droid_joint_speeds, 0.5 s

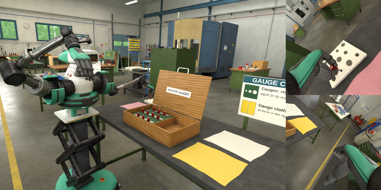R joints 144 52 -88 96 -84 98 -135, 470 -210 441, 0 0 -100, 100 0 0, 96, tips 15 -12 123, 21 106 124, 4 106 125, -13 107 122, -28 104 102. L joints 136 141 -89 89 54 -76 6, 79 793 90, 0 0 -100, -41 -91 0, 7, tips 16 -34 124, 23 -52 124, 6 -60 126, -10 -42 56, -22 -42 51. Torso joints 225. Base. Camera 1242 -667 573, -64 73 -25, 75 66 3

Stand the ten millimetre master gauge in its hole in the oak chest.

[0.01, -0.01, 0.00, -0.01, 0.00, 0.01, 0.00, 0.00, 0.000, 0.000, 0.000, 0.000, 0.000, 0.000, 0.000, 0.000, 0.000, 0.000, 0.000, 0.000, 0.000, 0.000, 0.000, -0.05, 0.06, 0.24, 0.49, 0.27, -0.37, -0.07, 1.00, 0.001, -0.003, 0.000, 0.000, 0.000, 0.000, 0.000, 0.002, -0.002, 0.000, 0.000, 0.000, 0.000, 0.000, 0.000, -0.003, 0.000, 0.000, 0.000]
